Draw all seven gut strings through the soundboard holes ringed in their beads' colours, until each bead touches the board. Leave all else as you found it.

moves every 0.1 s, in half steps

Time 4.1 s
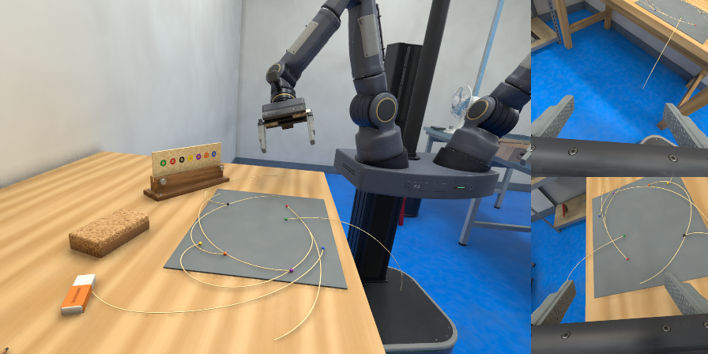C518 R518538430509567427405527513110e558436483 L662536404430560461445490583110e716439474

R501498502500500500460 L501498502
R507500492502494505460
R520504476506482513460
R531508457507470521500
R540510447510462526460
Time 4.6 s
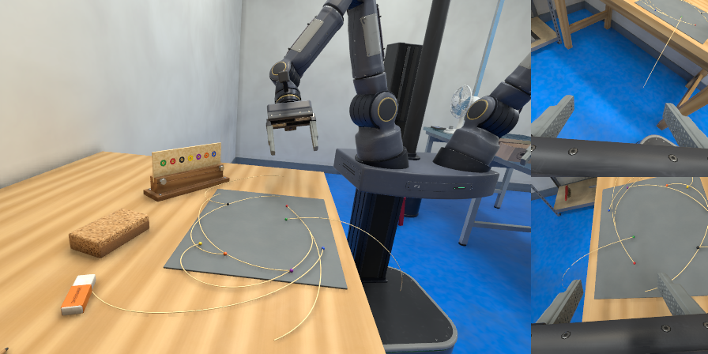C518 R523540423513572432401515498084e559435483 L662536405431560461445490583110e715439474

R545510440513456529460 L501500502
R545512440514456531460
R546512437512454532460
R546512437511454530472
R547512444511456530500
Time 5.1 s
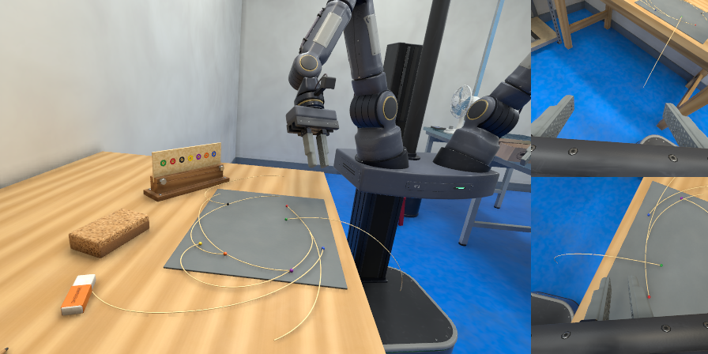C518 R535544406516584448410491457020e556437482 L662536405431560461445490583110e715439474

R553514448511456530500
R561514455513454529500
R568514465512452527500
R580516473511452526500
R589520484512452523500
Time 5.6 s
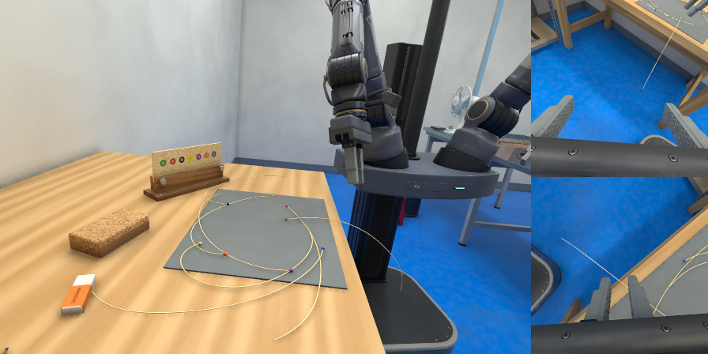C518 R554548395513593465442478421020e551439474 L662536404431561461445490583110e715439474

R597520496513452520500
R600518508512454517500
R601520516511456515500
R602520522512460512500
R598526524512462512500e512514444
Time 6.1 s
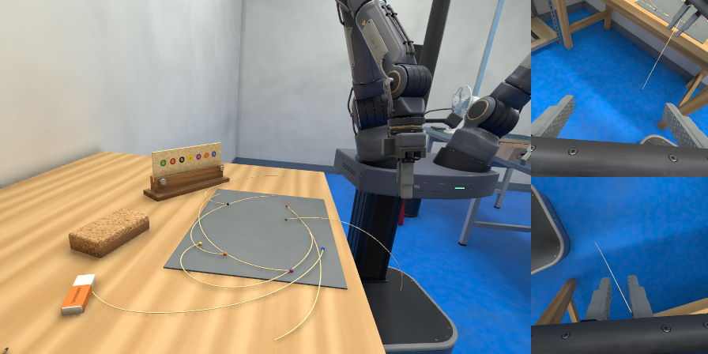C518 R582554398509598481483483403020e553441461 L662536405431560461445490583110e716439474

R592536524510462513500
R578550522507462515500
R566564521506464519500
R546574514505470520500
R527580512501472522500
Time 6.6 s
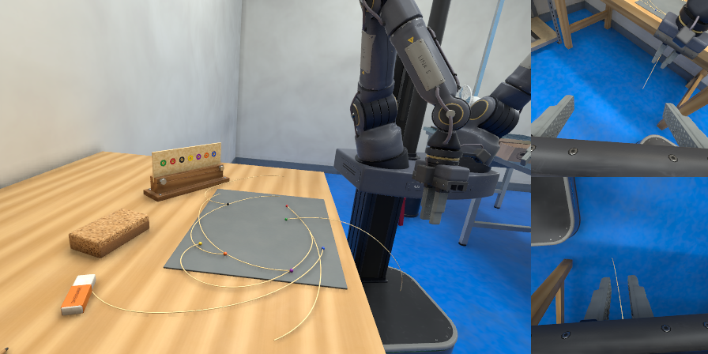C518 R599571402497599489517490402020e563448440 L662536404431560461445490583110e715439474

R513584509499476522500e574542421
R503584507498480521500e576548426
R495582504496484520500e581550435
R493582503496484520500e587556441
R493572503497486517500e575556453
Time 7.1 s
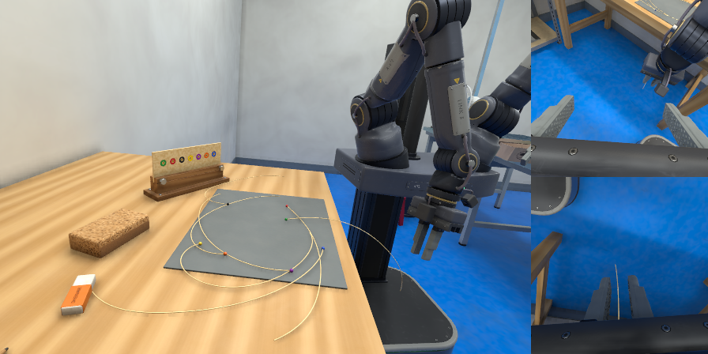C518 R599594403480597485536493407020e585461420 L662536404431560461445490583110e716439474

R493556503498488514500e560550467
R495536502498492510500e539534480
hold
hold
hold
hold
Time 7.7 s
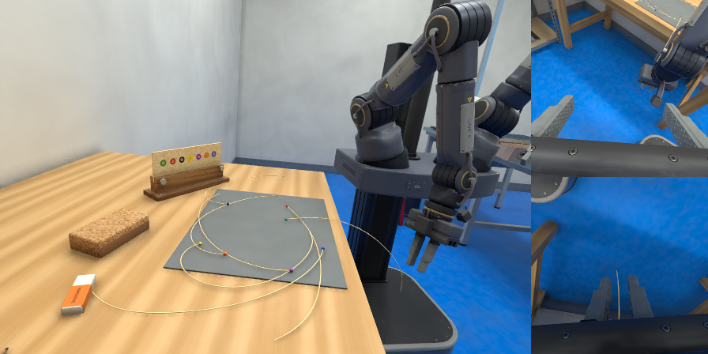C518 R598601404475595483541494409020e594469415 L662536405430560461445490583110e716439474

R488506499e454516486
R477514493500500496500e432524480
R472516491e450518487
R474512492500500496500
R480510494
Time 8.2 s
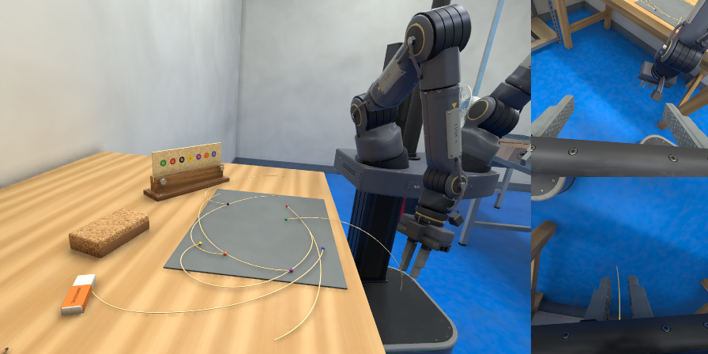C518 R593604402478596484540494409020e583473413 L662536404430560461445490583110e715439474

R482506495
R489504496
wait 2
R499498503
R499498503500500500480
hold
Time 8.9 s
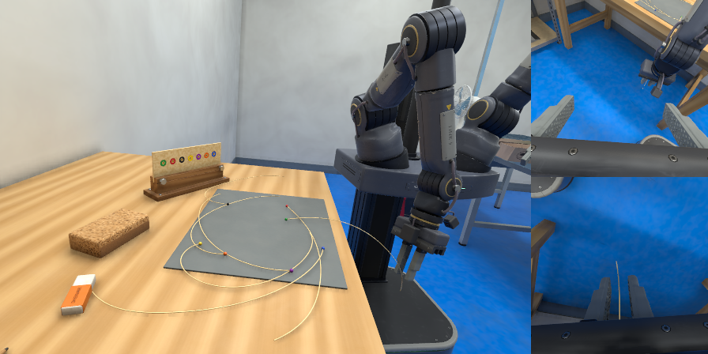C518 R591605401478596484540494409020e581473412 L662536405430560461445490583110e715439474

hold
hold
hold
hold
hold
hold
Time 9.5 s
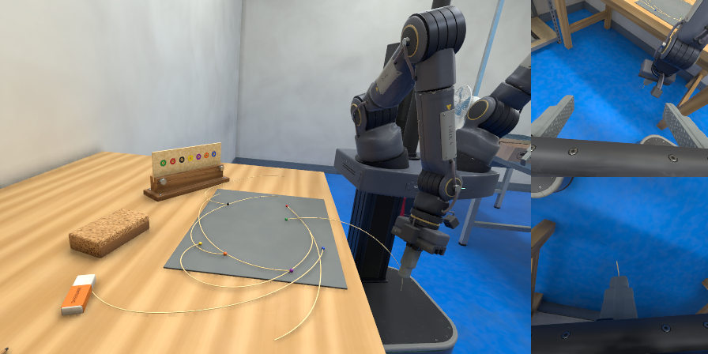C518 R591605401478596484540494409000e581473412 L662536405430560461445490583110e715439474

R498494501
R492472501506494499500
R486448504513488499500
R479422503519484498500
R473408503523480498500
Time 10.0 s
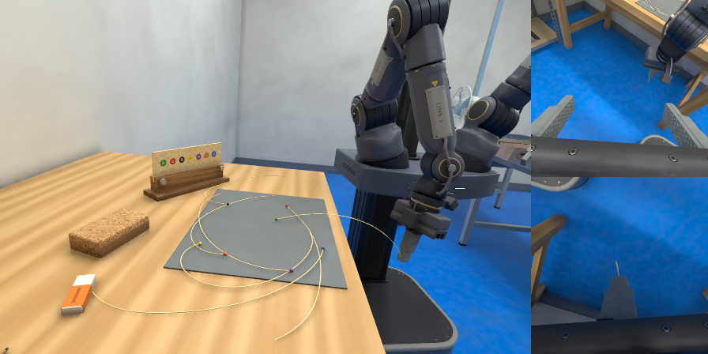C518 R587592401480598492549503413000e575464419 L662536405430560461445490583110e715439474

R471402504523478498500
R469398505525478497500e419458569
R468396506527478497500
R466394507527476497500
R460400505530474498500
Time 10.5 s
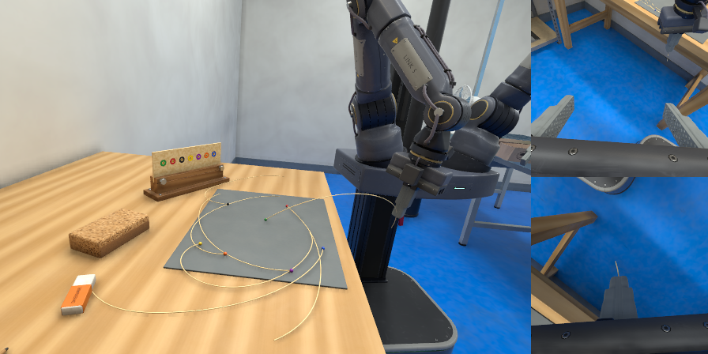C518 R578564402483598511567520428000e556452438 L662536405430560461445490583110e716439474

R450402505532474499500
R436408505534472498500
R424414506536468497500
R413426506538466496500
R405438508539466498500
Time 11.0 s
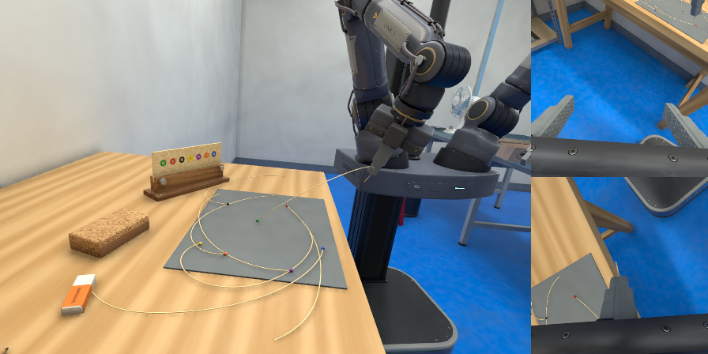C518 R559541403480591537585535460000e551449447 L662536405430560461445490583110e716439474

R398452508539466500500e477522484
R390460508541466499500
R389470506539468498500
R384474506539466498500
R386478505539466498500
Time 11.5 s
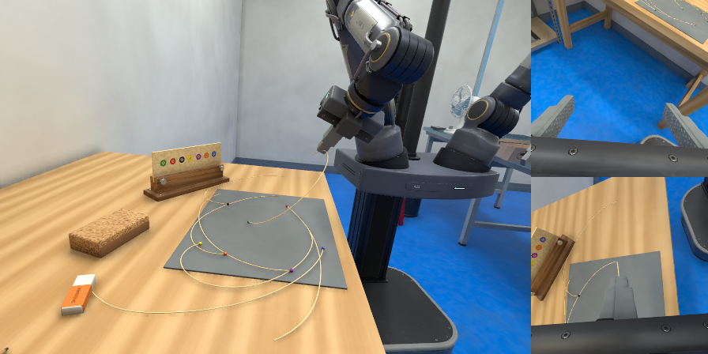C518 R529532405467574559592538503000e546455442 L662536405430560461445490583110e716439474

R383482504539464500500
R388490504537466499500
R383500504537466499500
R384512502537466499500e491540465
R389520497535466500500
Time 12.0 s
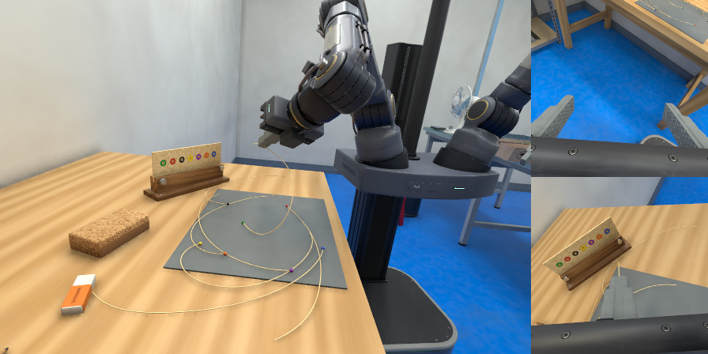C518 R498532405450553568586527543000e542464435 L662536405431560461445490583110e716439474

R395530495532468499500
R397540496532470499500
R396548494532470499500
R403552493529470500500
R409548497526472499500
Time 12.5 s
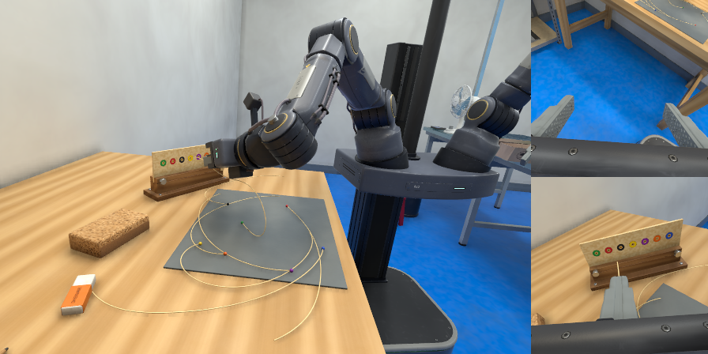C518 R471545404433535565572508569000e537480426 L662536404431561461445490583110e715439474

R414542504523476498500e474558490
R429528512515484500500e474540501
R450514520507492501500
R474500516
hold
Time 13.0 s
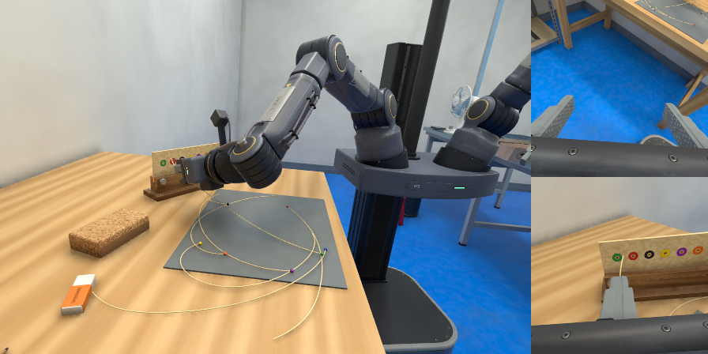C518 R457550407427529562565500576000e531488427 L662536405431561461445490583110e716439474

hold
hold
hold
hold
R503496503
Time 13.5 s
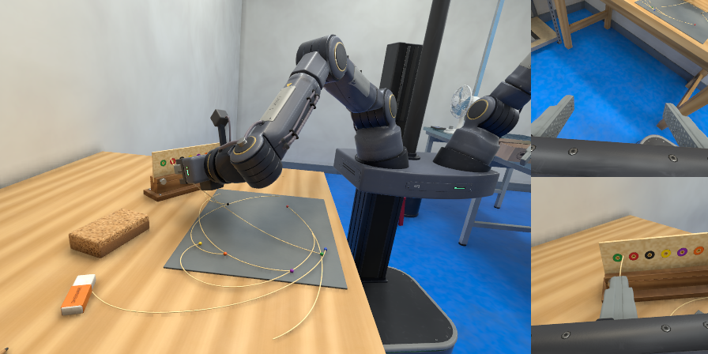C518 R457550407427529562565500576000e531488427 L662536404431561461445490583110e716439474

hold
hold
hold
hold
R499498503496496495500
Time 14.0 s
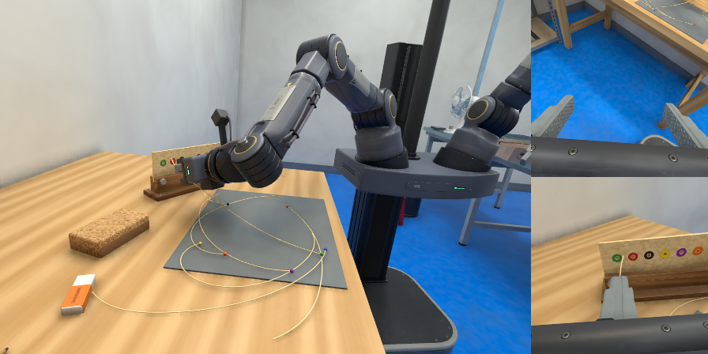C518 R457550407427530562565500576000e531488427 L662536404431561461445490583110e716439474

R499498503493494490500
R500496504492494488500
R499498503492494488500
R497498503491494489500
R497498503490494487500
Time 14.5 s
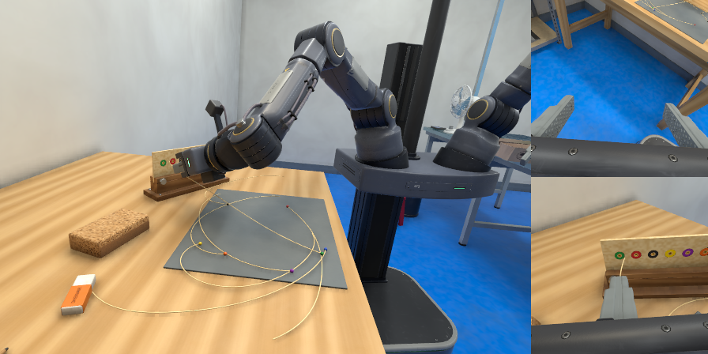C518 R456550407427542554560499580000e530481431 L662536404431561461445490583110e716439474

R499498503492494486500
R499498503492494488500
R499500503492494488500
R499498503491494489500
R499498503490494487500
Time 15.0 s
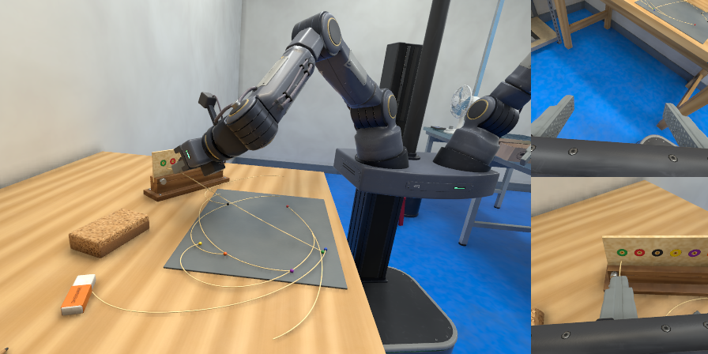C518 R456550407430554547555499584000e529476437 L662536404431561461445490583110e716439474

R497496503492494488500
R499498503492494488500
R501498502493496490500
R501498502496498495500
hold
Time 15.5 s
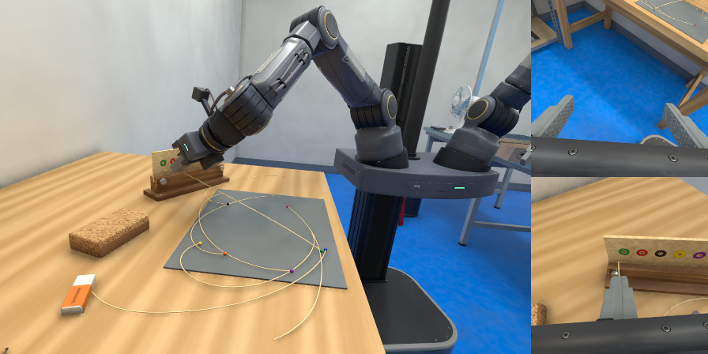C518 R455550407433562541552499586000e528472441 L662536405431561461445490583110e716439474

hold
hold
R503490507
R505482511
R505480511
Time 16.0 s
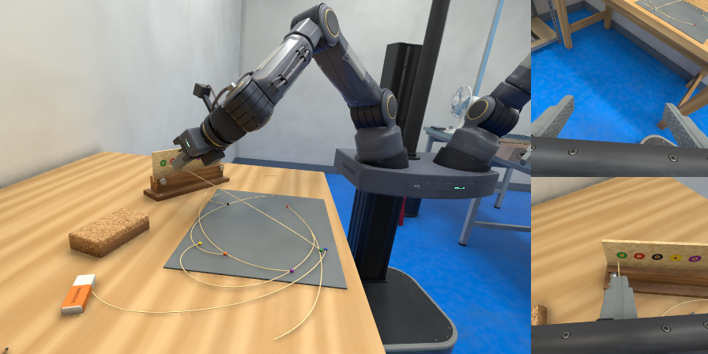C518 R455548408433562541552499586000e528471442 L662536405431561461445490583110e716439474

R507482510
R505488506
hold
hold
hold
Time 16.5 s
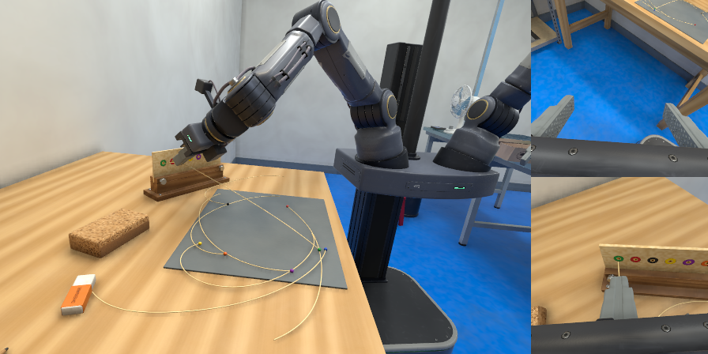C518 R456546409433562541552499586000e529469444 L662536404431561461445490583110e716439474

R498498505
R494498507
R494498507
R496498506
R494500507
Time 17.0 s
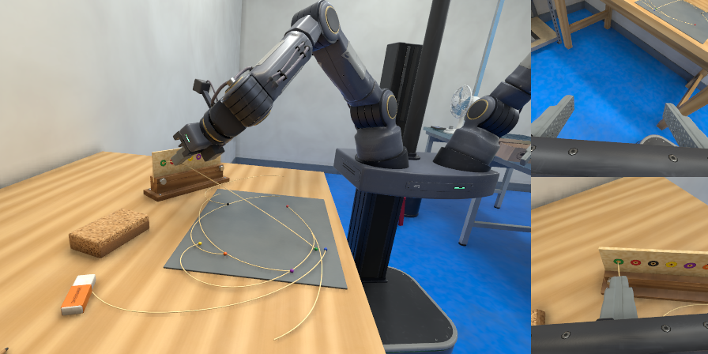C518 R455546410433562541552499586000e528469444 L662536404431561461445490583110e716439474

R494500507
R496500506
hold
hold
hold
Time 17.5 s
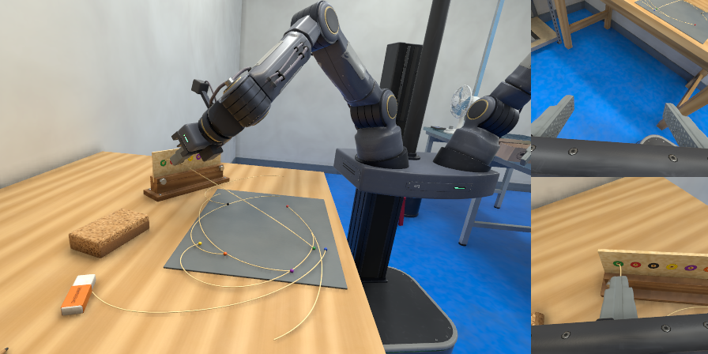C518 R454547411433562541552499586000e528469444 L662536404431560461445490583110e716439474

hold
R506496499
R511494495
R509496496
hold
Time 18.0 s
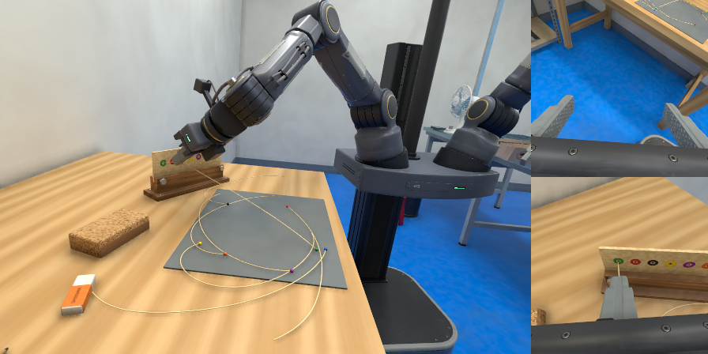C518 R455546410433562541552499586000e529469444 L662536404431561461445490583110e716439474

hold
hold
R503498501502502504500
R504500498505506506500
R505502496506506508500
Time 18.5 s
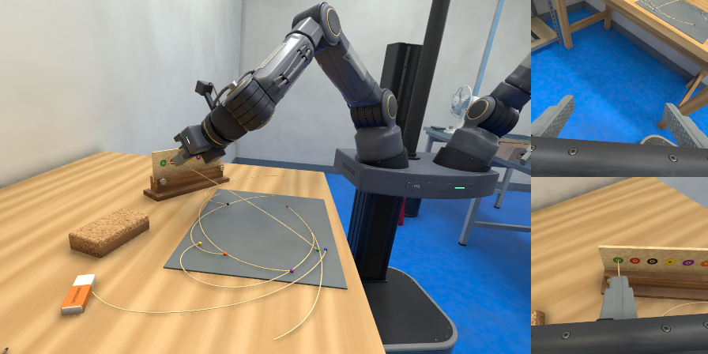C518 R456547409432559544554499584000e529470442 L662536405431561461445490583110e716439474

R505502496507506510500
R504502498506506508500
R504500498503506507500
R503500501502504505500
hold
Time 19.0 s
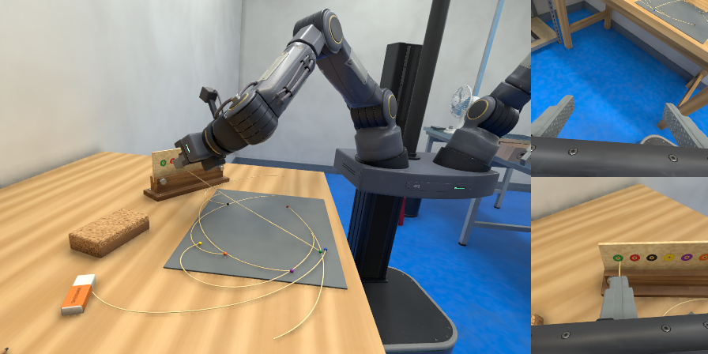C518 R456547408431553549558499582000e529474437 L662536404431561461445490583110e716439474

hold
hold
hold
R496498502
R494498501
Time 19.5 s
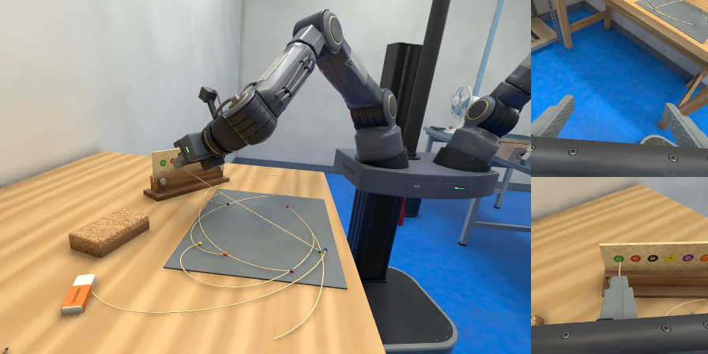C518 R455547408431553549558499582000e529475437 L662536404431561461445490583110e716439474

R496498502
R499498503
hold
hold
hold
R499498503
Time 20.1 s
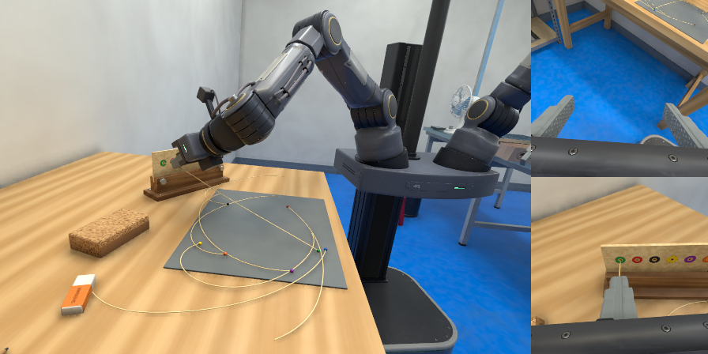C518 R455547408431553549558499582000e529475437 L662536404431561461445490583110e716439474

R495498504
R493500508
R495500509e493504508
R498498505
hold
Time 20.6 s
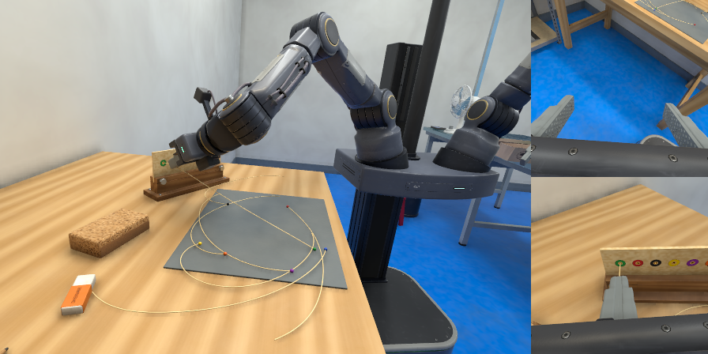C518 R453548409431553549558499582000e528476438 L662536405431561461445490583110e716439474

hold
hold
hold
hold
R492500510
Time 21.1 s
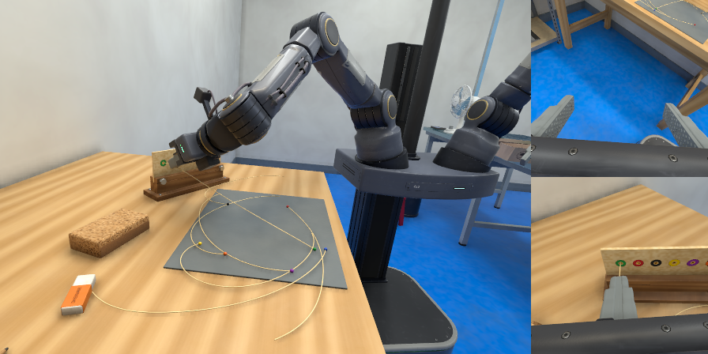C518 R453548409431553549558499582000e528476438 L662536404431561461445490583110e715439474

R482502519
R479502522
R482500519
R490498511
hold
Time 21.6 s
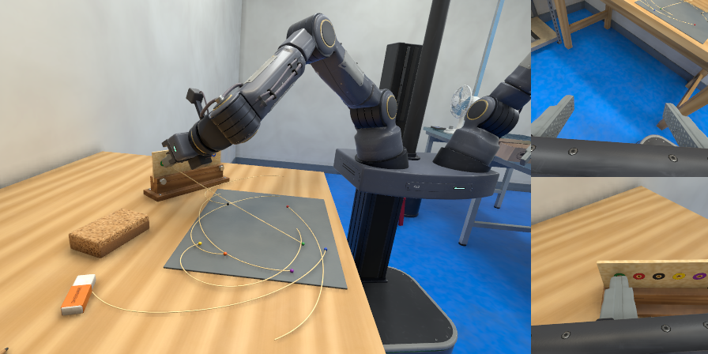C518 R448549413431553549558499582000e526476440 L662536405431561461445490583110e715439474

hold
hold
hold
hold
hold
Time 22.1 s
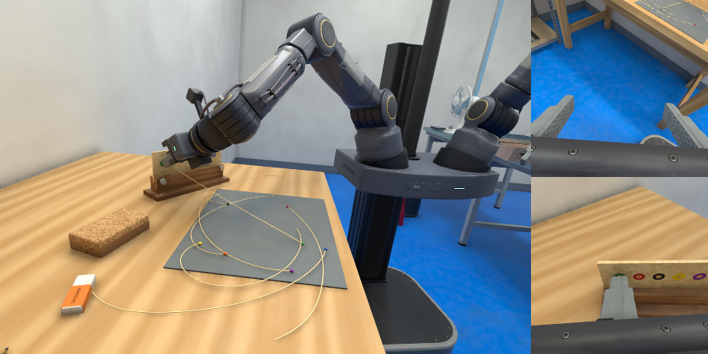C518 R448549413431553549558499582000e526476440 L662536404431561461445490583110e716439474

R502498504500500500520
hold
hold
hold
hold
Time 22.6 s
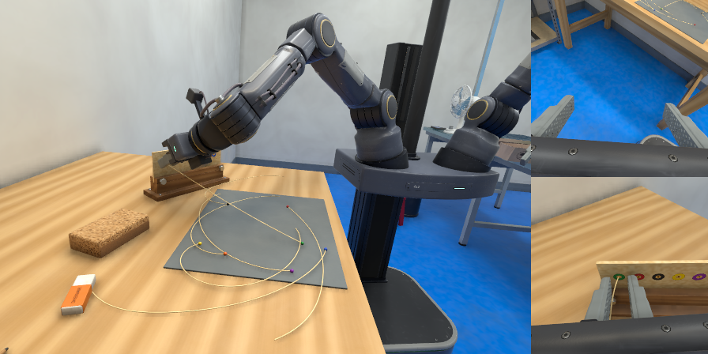C518 R448549414431553549558499582020e526476440 L662536404431561461445490583110e715439474

hold
R504492498497500497500
R509486496491500495500
R509476496486500493500
R507470497482500490500
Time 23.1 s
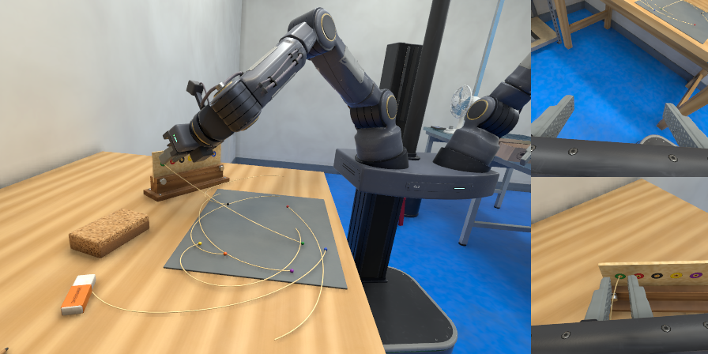C518 R450545413433559545558503582020e527473442 L662536404431561461445490583110e716439474

R504464500478500486500
R502460504475498483500
R495464509473500484500
R487478515472500482500
R479488521471500480500
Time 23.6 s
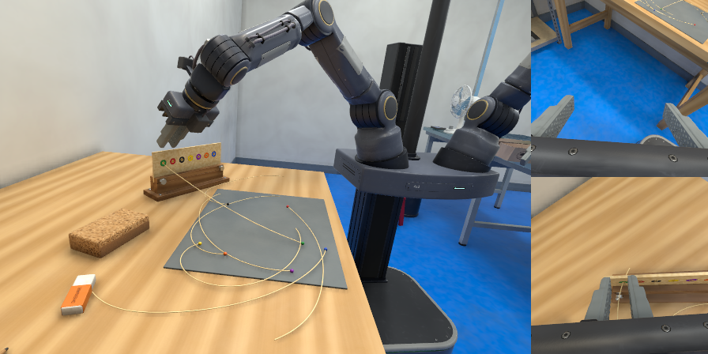C518 R448538414444578528559513580020e527464454 L662536404430560461445490583110e716439474

R472494526469500481500
R472500526470498483500
R474504525470498483500
R479514521475500483500
R488530512482500489500
